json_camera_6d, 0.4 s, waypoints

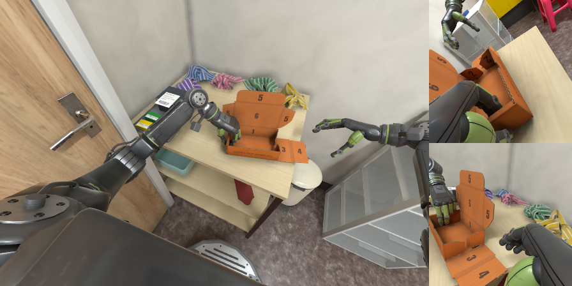R 388 -5 575, -63 53 57, -39 -85 36, 85, tips 15 -3 125, 21 97 126, 4 97 125, -12 98 121, -28 98 106. L 59 -3 662, 10 62 78, -98 -8 19, 5, tips 16 -33 125, 24 -53 125, 6 -54 124, -10 -43 54, -22 -42 51. Base. Camera 1335, 0 -63 -78
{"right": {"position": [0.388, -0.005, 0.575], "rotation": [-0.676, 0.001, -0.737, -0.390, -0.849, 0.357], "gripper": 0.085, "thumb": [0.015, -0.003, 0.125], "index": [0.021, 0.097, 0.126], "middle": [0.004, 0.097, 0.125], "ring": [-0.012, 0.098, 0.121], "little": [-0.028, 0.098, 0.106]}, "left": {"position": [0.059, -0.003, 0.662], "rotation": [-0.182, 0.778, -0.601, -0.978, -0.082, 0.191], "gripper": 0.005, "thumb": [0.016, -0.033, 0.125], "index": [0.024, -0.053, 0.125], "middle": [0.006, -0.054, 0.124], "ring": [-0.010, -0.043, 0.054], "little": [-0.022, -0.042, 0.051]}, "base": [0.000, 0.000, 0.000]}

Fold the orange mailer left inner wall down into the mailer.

{"right": {"position": [0.388, -0.006, 0.577], "rotation": [-0.676, -0.001, -0.737, -0.390, -0.848, 0.359], "gripper": 0.085, "thumb": [0.015, -0.003, 0.124], "index": [0.021, 0.097, 0.126], "middle": [0.004, 0.097, 0.125], "ring": [-0.012, 0.098, 0.121], "little": [-0.028, 0.098, 0.106]}, "left": {"position": [0.059, 0.002, 0.666], "rotation": [-0.179, 0.759, -0.626, -0.980, -0.081, 0.182], "gripper": 0.000, "thumb": [0.017, -0.049, 0.120], "index": [0.022, -0.047, 0.123], "middle": [0.006, -0.050, 0.123], "ring": [-0.010, -0.041, 0.058], "little": [-0.022, -0.042, 0.052]}, "base": [0.000, 0.000, -0.001]}
